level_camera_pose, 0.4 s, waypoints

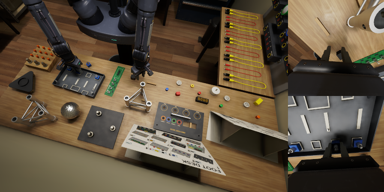R -437 824 546, 0 100 0, -95 0 31, 25. L 1 792 486, 0 100 0, -82 0 -58, 35. Base. Camera 858, 3 92 40, 100 -3 0
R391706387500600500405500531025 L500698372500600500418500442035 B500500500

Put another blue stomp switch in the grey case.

R391708387500600500405500531000
